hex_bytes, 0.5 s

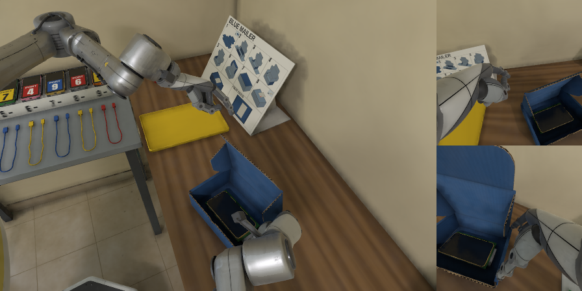R 115 686 344, -26 90 34, 82 2 57, 74, tips 9 -10 133, 17 112 134, 7 47 80, -11 44 71. L -30 528 573, 21 92 -33, -79 -4 -61, 0, tips 27 -85 102, 31 -119 131, 6 -44 70, -10 -41 64. Base. Camera 795, 0 74 68, 100 1 0

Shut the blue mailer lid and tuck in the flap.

7AA7FF9648008008004AB800800800800800800800800800800800800C4797487369F42F798FFF800800800800800800800800800800800800800800800
